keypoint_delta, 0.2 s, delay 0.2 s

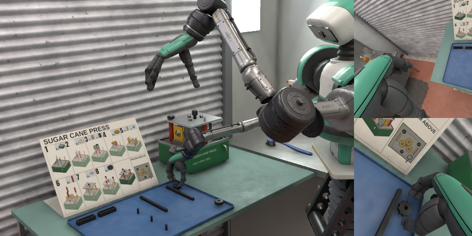R -27 700 1607, 0 100 -1, -63 0 77, 44, tips 15 17 124, 24 76 125, 7 77 126, -10 41 66, -21 39 59. L -17 213 1112, 0 100 0, 100 0 -7, 96, tips 15 12 123, 21 -106 124, 4 -106 125, -13 -107 122, -28 -104 102. Base. Camera 739, -1 26 96, 100 4 0

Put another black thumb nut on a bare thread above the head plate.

R498518498491501510509501488t500507500i500491500m500490500r500500500l500500500 L500500500 B500500500
